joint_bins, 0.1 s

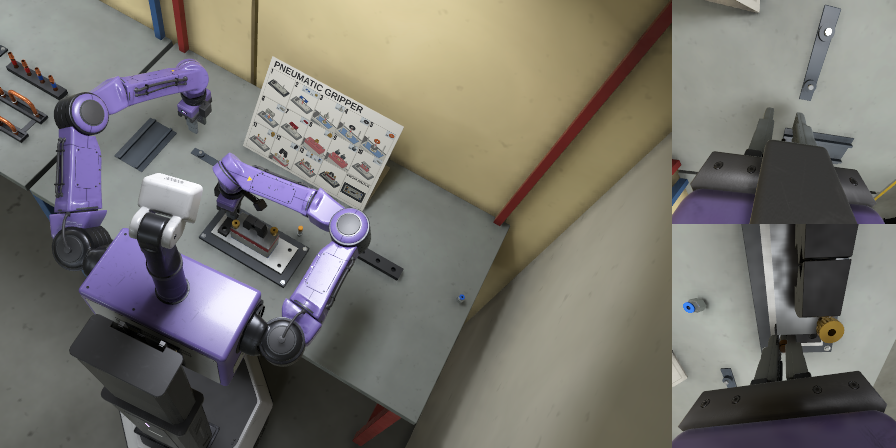R joints 102 12 79 101 70 96 146, 398 53 76, 0 0 -100, -100 -5 0, 12. L joints 125 28 31 75 -24 -77 -53, 600 280 85, 0 0 -100, -100 10 0, 29. Torso joints 690. Base. Camera -275 -341 1547, 46 8 -88, 40 -91 13

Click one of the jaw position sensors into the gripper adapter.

128 128 128 128 128 128 128 72 128 128 128 128 128 128 128 80 128 128 128 128
